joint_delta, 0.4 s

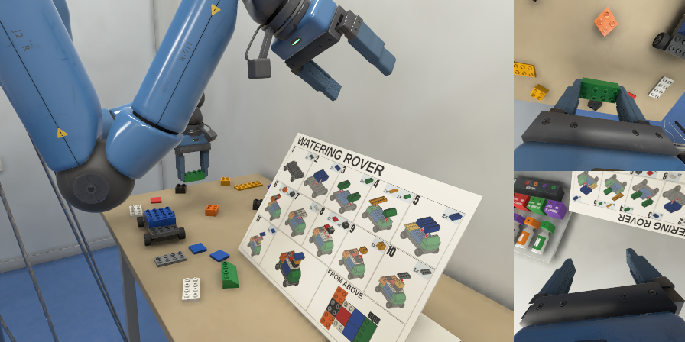R joints 4 11 140 0 -97 -32, 551 -249 411, 81 -6 -58, -25 86 -44, 94. L joints 16 -6 111 0 -105 90, 386 303 88, 0 1 -100, -96 -28 0, 63. Torso joints 742. Base. Camera 247 -734 449, 29 90 -32, 95 -30 3

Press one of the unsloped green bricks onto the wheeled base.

L348368617503510602490 B500500500
